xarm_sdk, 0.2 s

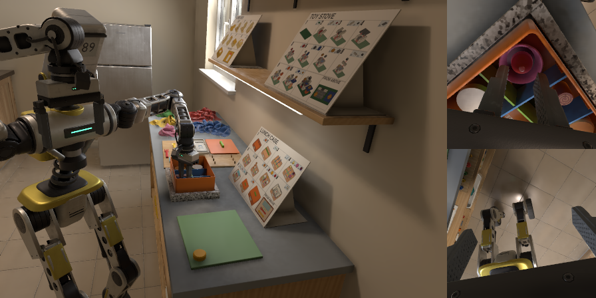R 422 -198 453, 0 0 -100, 0 -100 0, 110. L 265 355 87, 0 0 -100, -100 3 0, 30. Base. Camera 1041 -544 697, -51 78 -37, 82 57 7
right.set_servo_cartesian([421.7, -197.7, 452.6, -179.9, 0.0, 0.0])
right.set_gripper_position(850)
left.set_servo_cartesian([264.9, 354.8, 87.3, 180.0, 0.1, -91.9])
left.set_gripper_position(234)
base.move(0.0, 0.0, 0.0)

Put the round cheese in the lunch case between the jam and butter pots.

right.set_servo_cartesian([421.6, -197.7, 452.6, -179.9, 0.0, 0.0])
left.set_servo_cartesian([273.4, 346.8, 126.5, 180.0, 0.1, -91.7])
